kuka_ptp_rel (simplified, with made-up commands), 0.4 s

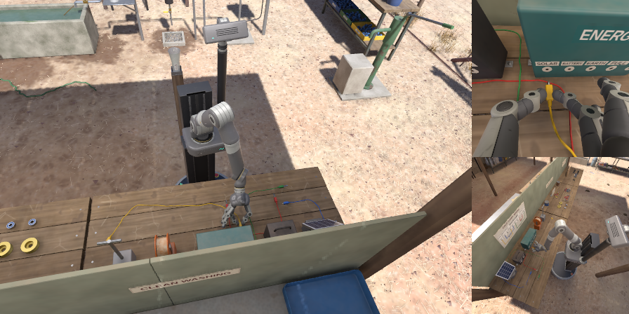R joints -7 36 12 132 58 -44 79, 605 69 69, 67 -18 -72, -23 -97 3, 9, tips 0 -19 175, 30 96 176, 0 13 178, -30 95 176. Torso joints 844. Camera 1230 -258 1554, -57 24 -79, 32 94 6

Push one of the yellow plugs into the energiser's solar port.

PTP_REL {A1 -0.09, A2 1.61, A3 -0.44, A4 -2.50, A5 0.08, A6 0.83, A7 -1.21}
GRIP(0.0)
SET_thumb({thumb_x 0.0, thumb_y 4.0, thumb_z -2.5})
SET_index({index_x 0.0, index_y -2.6, index_z 0.5})
SET_middle({middle_x 0.0, middle_y -5.8, middle_z -3.9})
SET_ring({ring_x 0.0, ring_y -1.6, ring_z 0.6})
